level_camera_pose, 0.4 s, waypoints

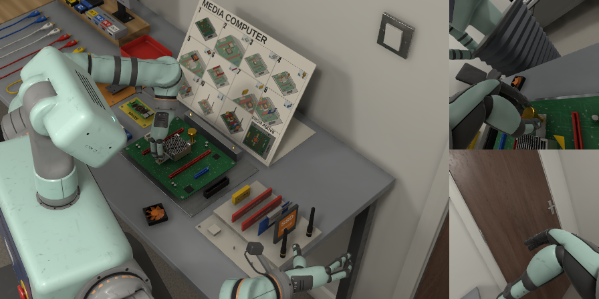R 194 1049 740, 34 34 87, 94 -11 -33, 81, tips 13 -10 103, 18 89 104, 3 90 105. L -155 1243 1191, 0 100 0, 10 0 99, 20, tips 16 -22 105, 18 -55 105, 3 -53 105. Base. Camera 1306, 1 72 69, 100 -1 0
R549762435534534587594489467081t500500500i500500500m500500500 L461811548500600500510500599020t500500500i500500500m500500500 B500500500

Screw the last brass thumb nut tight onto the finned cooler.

L461811548500600500493500600034t497506500i500492500m500491500
